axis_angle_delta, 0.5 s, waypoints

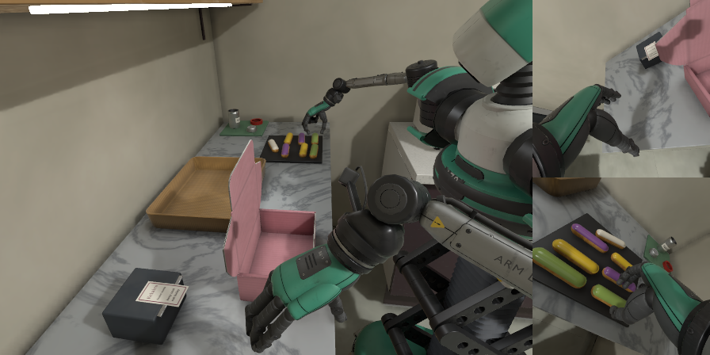R 269 -767 65, 0 -2 -100, 98 -22 0, 43, tips 15 18 124, 24 76 125, 6 76 125, -10 40 66, -22 39 60. L 485 257 184, 1 0 -100, -100 -5 -1, 96, tips 15 12 123, 21 -106 124, 4 -106 125, -13 -107 122, -28 -104 102. Base. Camera 523 535 564, -2 -88 -48, -100 5 -5

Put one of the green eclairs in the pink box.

right position: -0.1 -0.6 -4.0; gripper: 4.4; thumb: 0.0 0.0 0.0; index: 0.0 0.0 0.0; middle: 0.0 0.0 0.0; ring: 0.0 0.0 -0.1; little: 0.1 0.0 -0.1
left position: 0.0 0.0 0.0
base: 0.0 0.0 0.0
